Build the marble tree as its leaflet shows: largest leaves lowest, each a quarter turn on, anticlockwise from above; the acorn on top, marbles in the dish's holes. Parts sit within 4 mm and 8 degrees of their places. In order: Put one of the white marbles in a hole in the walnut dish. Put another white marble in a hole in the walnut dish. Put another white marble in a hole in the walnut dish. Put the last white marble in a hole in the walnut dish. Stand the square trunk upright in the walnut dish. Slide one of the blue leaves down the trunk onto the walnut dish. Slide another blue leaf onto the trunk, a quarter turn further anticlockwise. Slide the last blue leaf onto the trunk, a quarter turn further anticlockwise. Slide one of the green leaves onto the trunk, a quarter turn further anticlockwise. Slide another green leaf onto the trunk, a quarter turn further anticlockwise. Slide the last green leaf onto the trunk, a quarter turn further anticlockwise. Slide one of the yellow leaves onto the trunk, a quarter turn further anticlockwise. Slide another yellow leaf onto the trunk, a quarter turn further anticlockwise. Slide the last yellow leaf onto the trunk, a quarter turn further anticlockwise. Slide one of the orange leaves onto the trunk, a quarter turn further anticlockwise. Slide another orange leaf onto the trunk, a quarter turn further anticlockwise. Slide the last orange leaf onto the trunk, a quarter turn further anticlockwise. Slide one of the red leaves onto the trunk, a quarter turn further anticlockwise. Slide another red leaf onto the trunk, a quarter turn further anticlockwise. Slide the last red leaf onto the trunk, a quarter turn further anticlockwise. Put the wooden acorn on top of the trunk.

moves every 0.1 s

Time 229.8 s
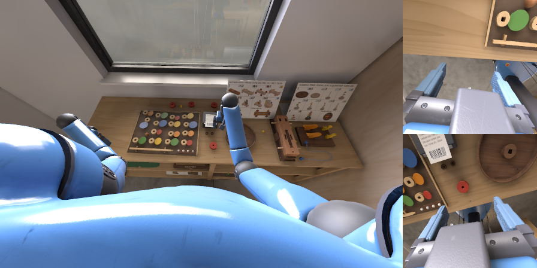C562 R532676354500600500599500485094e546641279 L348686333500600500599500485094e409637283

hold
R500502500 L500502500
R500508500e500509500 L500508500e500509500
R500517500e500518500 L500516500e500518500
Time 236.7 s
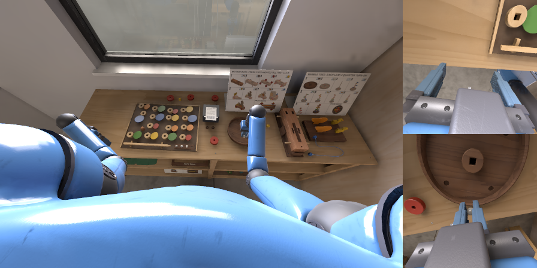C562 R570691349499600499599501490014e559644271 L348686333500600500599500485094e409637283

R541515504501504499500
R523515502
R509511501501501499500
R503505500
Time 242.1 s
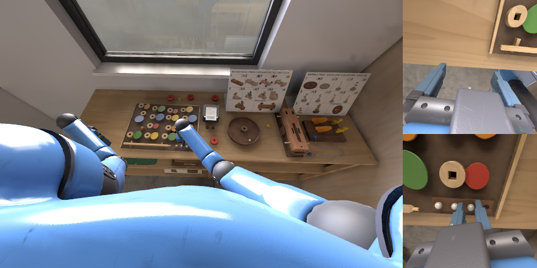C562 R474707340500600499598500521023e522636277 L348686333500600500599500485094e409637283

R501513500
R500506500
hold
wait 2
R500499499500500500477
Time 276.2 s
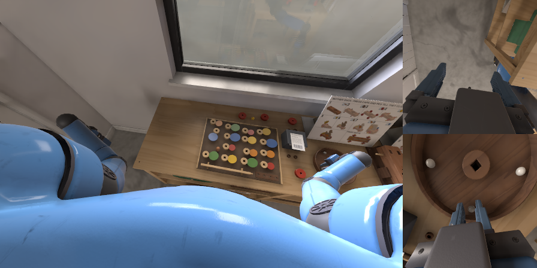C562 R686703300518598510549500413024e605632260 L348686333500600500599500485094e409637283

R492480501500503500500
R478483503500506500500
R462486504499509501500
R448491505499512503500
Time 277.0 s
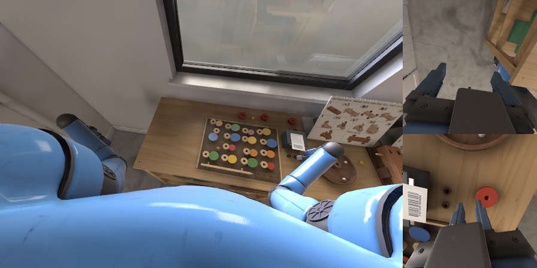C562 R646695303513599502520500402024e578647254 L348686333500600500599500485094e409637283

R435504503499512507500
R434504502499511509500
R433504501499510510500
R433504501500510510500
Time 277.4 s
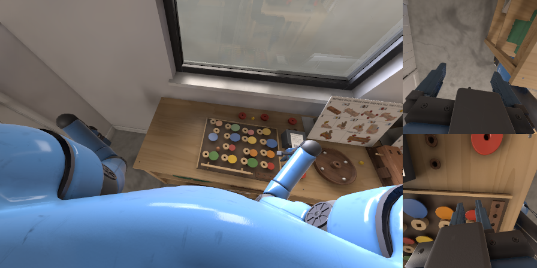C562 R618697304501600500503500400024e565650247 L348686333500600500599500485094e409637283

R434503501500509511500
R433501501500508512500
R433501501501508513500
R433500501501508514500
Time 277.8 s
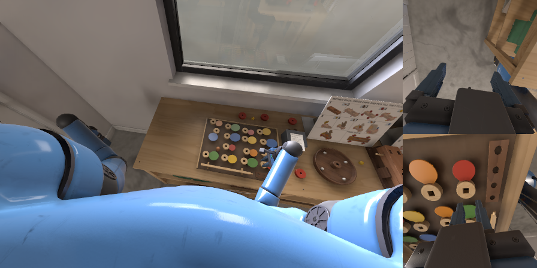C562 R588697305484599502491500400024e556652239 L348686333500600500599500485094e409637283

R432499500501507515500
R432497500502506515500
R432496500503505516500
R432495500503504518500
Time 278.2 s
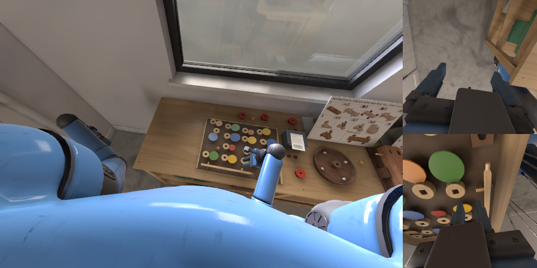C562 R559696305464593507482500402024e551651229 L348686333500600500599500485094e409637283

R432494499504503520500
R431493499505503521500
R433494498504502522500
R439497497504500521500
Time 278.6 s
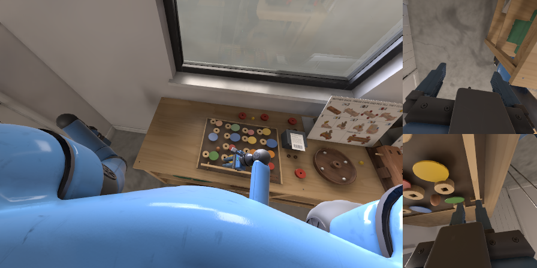C562 R530693304438578513479500402024e550650219 L348686333500600500599500485094e409637283

R448501497504499519500
R466505498503499515500
R482508499502500509500
R492505500
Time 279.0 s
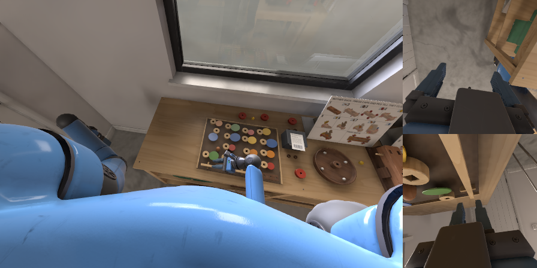C562 R516696304426565515480500402024e552650216 L348686333500600500599500485094e409637283

hold
R500500500500500501500
hold
hold
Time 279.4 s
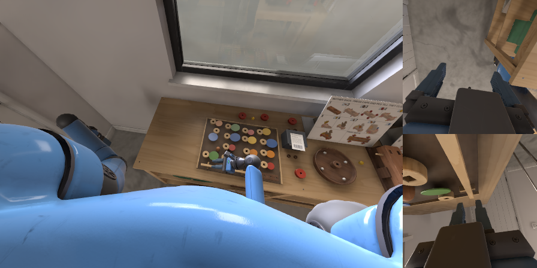C562 R516696304425564515480500402024e552650216 L348686333500600500599500485094e409637283

R500504500
R500509500
R500516499
R500520499
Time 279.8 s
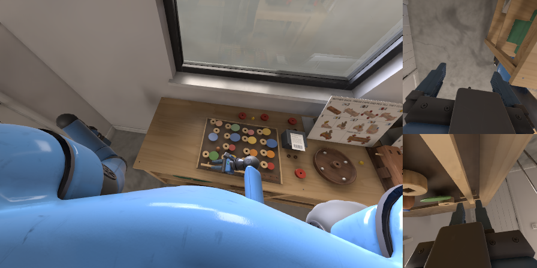C562 R516701303425564515481500402024e552650216 L348686333500600500599500485094e409637283

R500517499
R500512499
R500506499
hold
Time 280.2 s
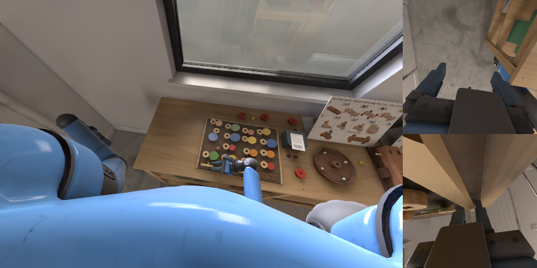C562 R516706303425564515480500402024e552650217 L348686333500600500599500485094e409637283

hold
hold
R500500500500499500476
hold
hold
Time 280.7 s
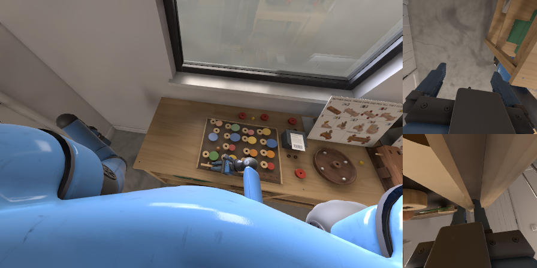C562 R516706303425564514481500402013e552650217 L348686333500600500599500485094e409637283

hold
hold
hold
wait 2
R500496500
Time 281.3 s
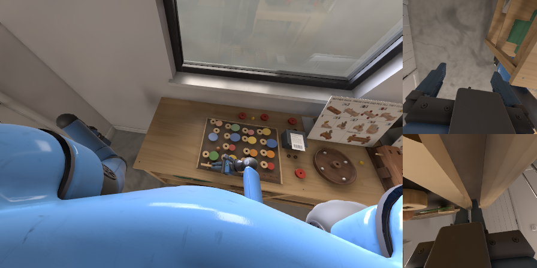C562 R516705303425564514481500402011e552650217 L348686333500600500599500485094e409637283

R500489500
R500483499
R501480497500500499500
R506480490499500495500
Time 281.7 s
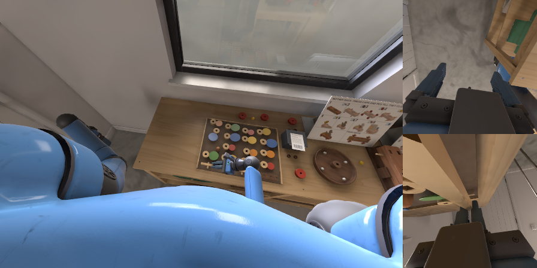C562 R517698302426566514481500402011e552649215 L348686333500600500599500485094e409637283

R513482481498499488500
R525485473497497481500
R539488469496496475500
R552490471496495471500
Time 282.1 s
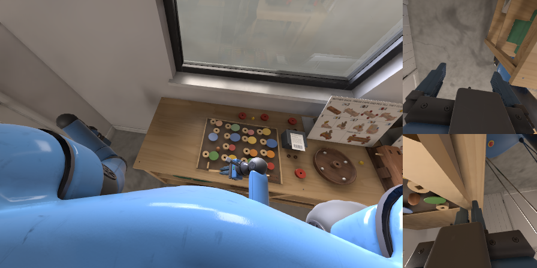C562 R530692290449586508485501401011e551647207 L348686334500600500599500485094e409637283

R562491477496493470500
R568491483496492471500
R570490489497492473500
R570490495498491475500
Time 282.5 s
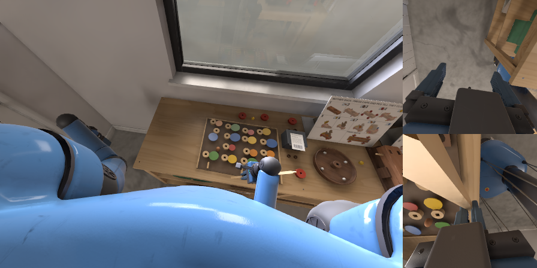C562 R559687283487599501497501400011e547647207 L348686333500600500599500485094e409637283

R570489499499490478500
R570488502500490480500
R570488504501489481500
R569488507502489482500
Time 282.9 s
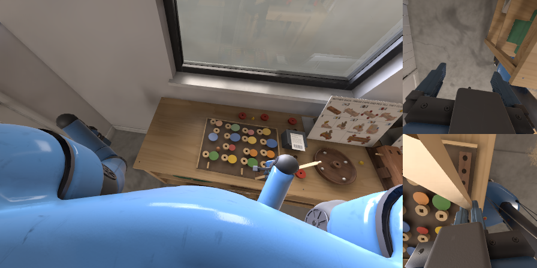C562 R590682284515599503513501401011e543649216 L348686333500600500599500485094e409637283

R569488509502489484500
R569488510502488485500
R568488512503488486500
R568489513504487488500
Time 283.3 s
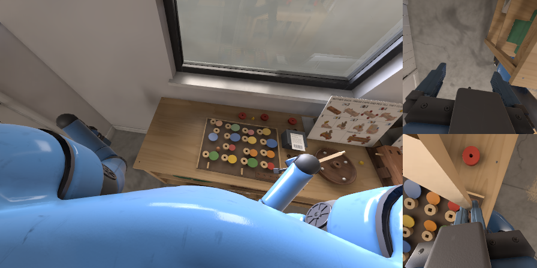C562 R619677289533594511530501405011e546651228 L348686333500600500599500485094e409637283

R568489513504487489500
R567489514504487490500
R566490514504486491500
R566491515504485491500
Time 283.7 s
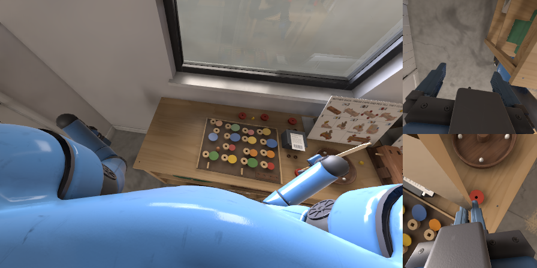C562 R648673294542587524549501413011e559652239 L348686333500600500599500485094e409637283

R566491515504485492500
R566493514504485493500
R566495513505485494500
R565497513505484495500
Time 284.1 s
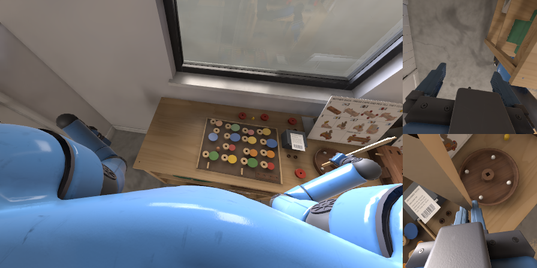C562 R676671300542582539567500426011e578648247 L348686333500600500599500485094e409637283

R565500512504483495500
R561505509504483496500
R553511506504485497500
R539513503503488498500
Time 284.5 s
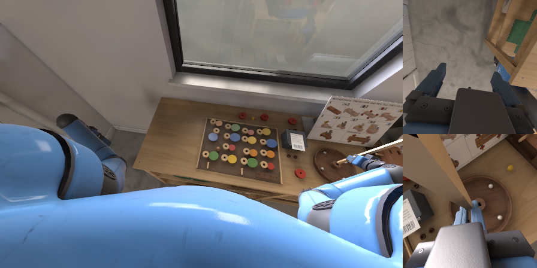C562 R700674304535577553583501444011e601637250 L348686333500600500599500485094e409637283

R524513501502493498500
R511509500501496498500
hold
R500500499500500500500
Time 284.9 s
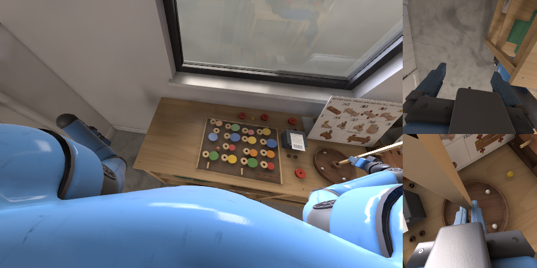C562 R705677304533576556586500449011e608632251 L348686333500600500599500485094e409637283

hold
hold
R501504500
R501508500
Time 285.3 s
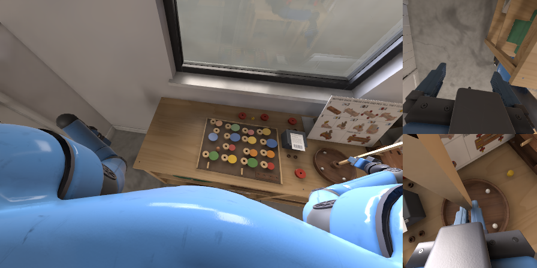C562 R705679304533576555586500449011e608632251 L348686333500600500599500485094e409637283

R501509500
R500508500
R500506500
R500506500
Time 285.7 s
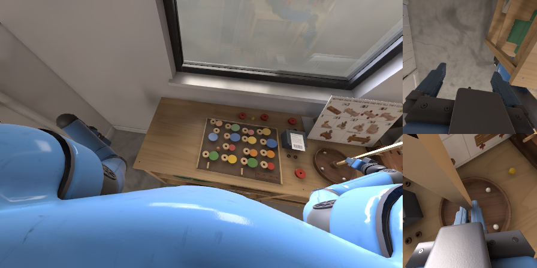C562 R705682304533576555586500449011e609632251 L348686333500600500599500485094e409637283

R500504500
R500503500
R500502500
hold
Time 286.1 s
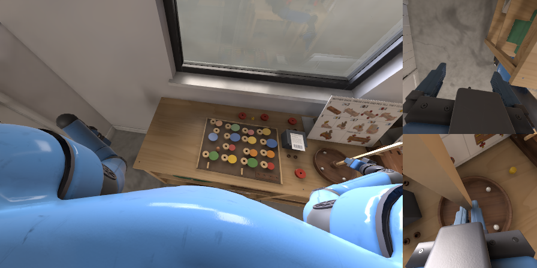C562 R705684304533576555586500449011e609632251 L348686333500600500599500485094e409637283

hold
R500504500
R500508500
R500510500
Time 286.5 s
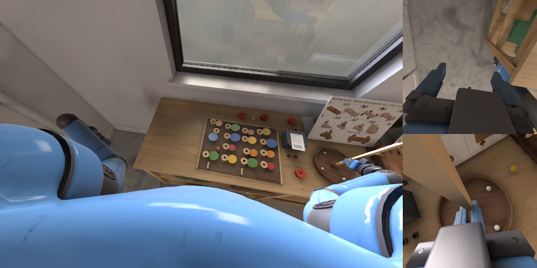C562 R705686304533576555586500449011e609632251 L348686333500600500599500485094e409637283

R500511499
R500511499
R500509500
R500505500
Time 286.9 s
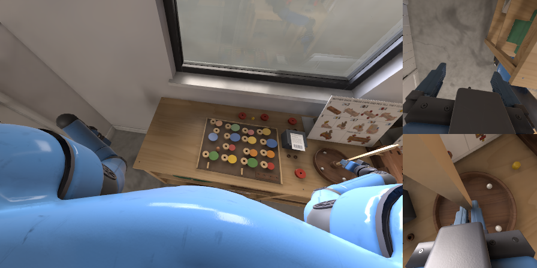C562 R705690304533576556586500449011e610631251 L348686333500600500599500485094e409637283

hold
R500500500500501500500
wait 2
R500501500500500500540
R500501500500500500540
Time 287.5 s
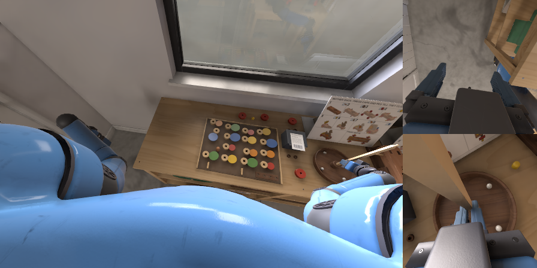C562 R705690304534576555585500448011e610631251 L348686333500600500599500485094e409637283

R500501500500500500540
R500501500500500500540
R500500500500500500535
hold
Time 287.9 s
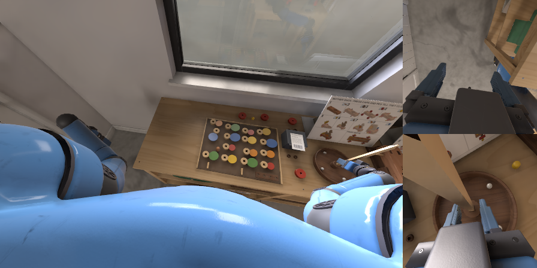C562 R705691304534576555585500448047e609631251 L348686333500600500599500485094e409637283

hold
hold
R500499499
R498496495
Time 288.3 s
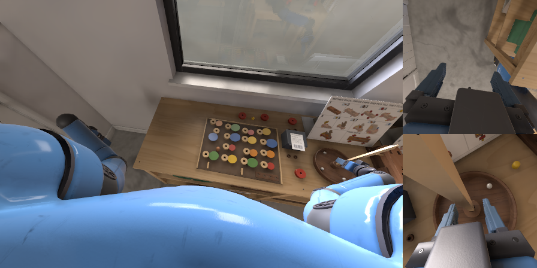C562 R705691304534576555585500448053e609631251 L348686333500600500599500485094e409637283

R494493490
R490491487
R485490487
R474490492
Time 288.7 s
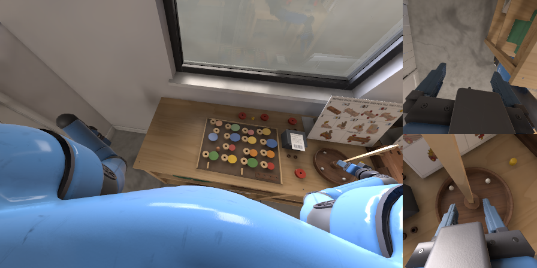C562 R701687299534576555585500448053e603636248 L348686333500600500599500485094e409637283

R462492499499499501500
R451495508
R443497516499500501500
R440499521
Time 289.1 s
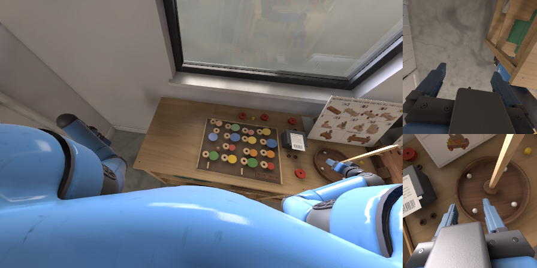C562 R681684301533577554585500448053e585646246 L348686333500600500599500485094e409637283

R440499524499499501500
R441500525
R442501526
R442502527
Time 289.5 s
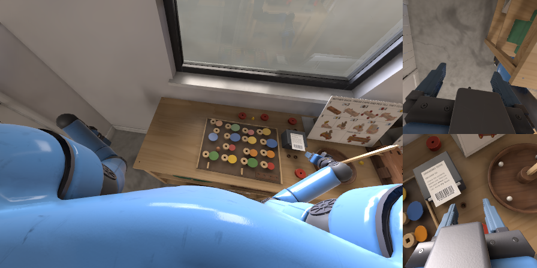C562 R655684312532578553586500448053e566651243 L348686333500600500599500485094e409637283

R443501527
R442501526
R442501526500499500500
R443502526
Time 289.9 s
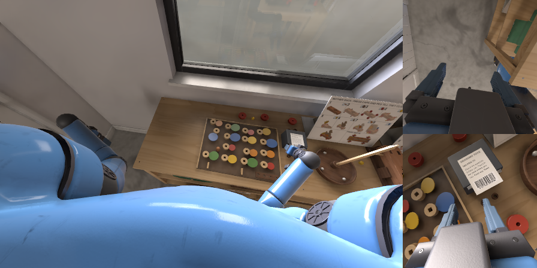C562 R629684324532578553586499449053e555652237 L348686333500600500599500485094e409637283

R444502527
R443502527
R442502527
R443501527
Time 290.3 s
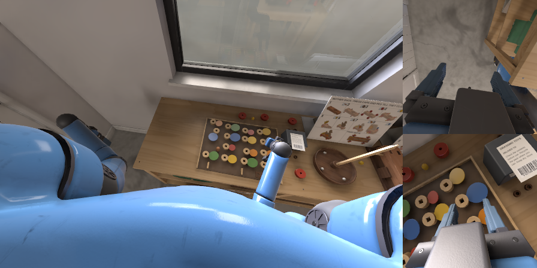C562 R604685336532578553586499449053e552652232 L348686333500600500599500485094e409637283

R443502527501498500500
R443502527
R442503526
R442503526501499500500
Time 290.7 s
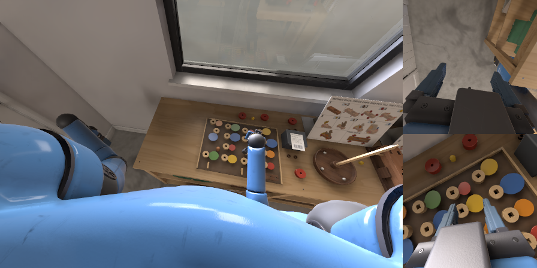C562 R578686347532577554586499450053e554652237 L348686333500600500599500485094e409637283

R443504526
R442505526501499500500
R442506526501499500500
R442508525502499500500
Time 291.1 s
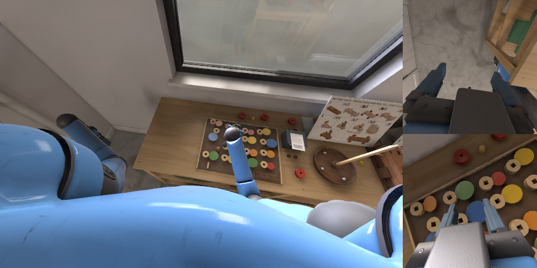C562 R553688359533576556587499450053e551651248 L348686333500600500599500485094e409637283

R444510524502498500500
R451514520
R460517516501499500500
R474516511
